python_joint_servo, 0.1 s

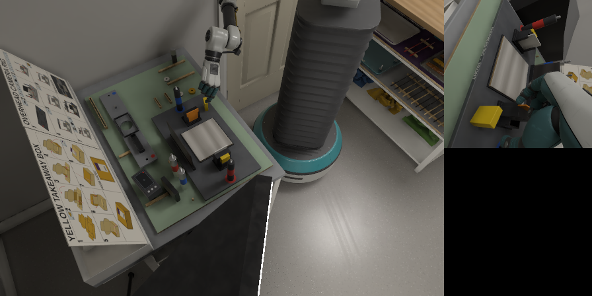R joints -21 53 110 26 -41 -8, 401 -465 916, 20 -41 -89, 90 44 0, 34, tips 15 13 124, 15 80 125, 6 44 74, -10 40 66, -21 39 60. Torso joints 447. Base. Camera 1259 -207 1948, -51 -12 -85, -21 98 -1
arm.servo_j([-0.373, 0.918, 1.914, 0.450, -0.710, -0.139])
arm.gripper.move(0.034)
arm.move_thumb(0.015, 0.013, 0.124)
arm.move_index(0.015, 0.080, 0.125)
arm.move_middle(0.006, 0.044, 0.074)
arm.move_ring(-0.010, 0.040, 0.066)
arm.move_little(-0.021, 0.039, 0.060)
torso.move(0.447)
base.move(0.000, 0.000, 0.000)

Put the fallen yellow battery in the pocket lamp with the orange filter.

arm.servo_j([-0.348, 1.031, 1.871, 0.788, -0.698, -0.202])
arm.gripper.move(0.035)
arm.move_index(0.016, 0.081, 0.125)
arm.move_middle(0.006, 0.044, 0.075)
